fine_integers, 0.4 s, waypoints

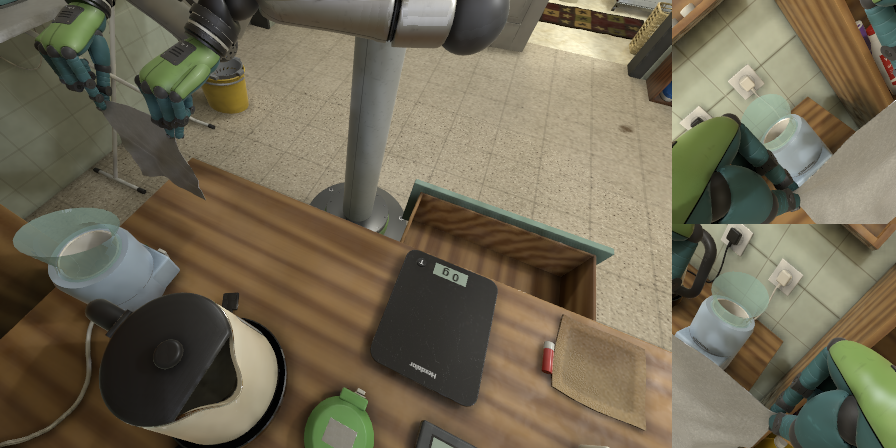R 609 -345 1063, 31 8 -95, 95 7 31, 0, tips 13 41 125, 17 51 126, 7 45 63, -11 43 56, -22 42 51. L 626 -194 1060, 28 -14 -95, -91 29 -31, 0, tips 13 -40 126, 17 -49 125, 7 -45 63, -10 -43 56, -22 -41 51. Camera 911 172 1388, -53 -16 -83, -33 94 2
60907,-34494,106284,19885,21640,3982,0,1342,4150,12459,1656,5134,12558,654,4482,6276,-1054,4334,5564,-2212,4198,5107,62595,-19389,105959,-17435,23954,-4178,0,1293,-3951,12578,1713,-4852,12472,665,-4539,6313,-1035,-4288,5603,-2218,-4146,5139

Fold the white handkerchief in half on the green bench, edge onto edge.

60405,-34395,102415,19780,21566,4084,0,1650,5447,12047,1923,3872,12113,656,4464,6289,-1077,4369,5537,-2170,4195,5116,62154,-19422,102003,-17435,23895,-4334,0,1647,-5678,12072,1982,-3703,12008,665,-4447,6363,-1045,-4310,5567,-2180,-4144,5145
